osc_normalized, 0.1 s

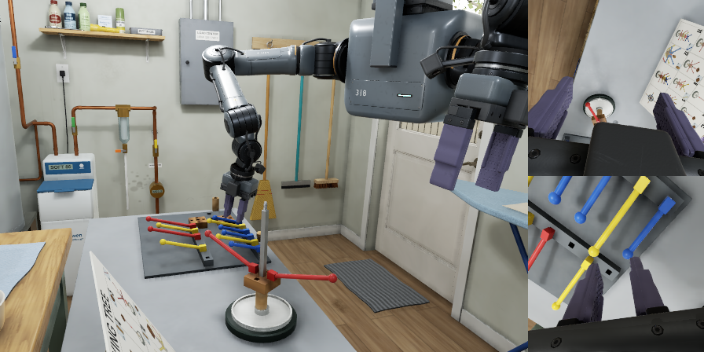R 374 -275 152, 4 -20 -98, -41 89 -19, 32. L 522 413 434, 12 -10 -99, 98 -15 14, 94. Base. Camera 1037 610 550, -64 -73 -24, -76 65 4

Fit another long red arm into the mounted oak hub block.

[0.017, -0.126, -0.017, -0.001, 0.005, -0.126, 0.31, 0.000, 0.000, 0.000, 0.000, 0.000, 0.000, -1.00, 0.000, 0.000, 0.000]
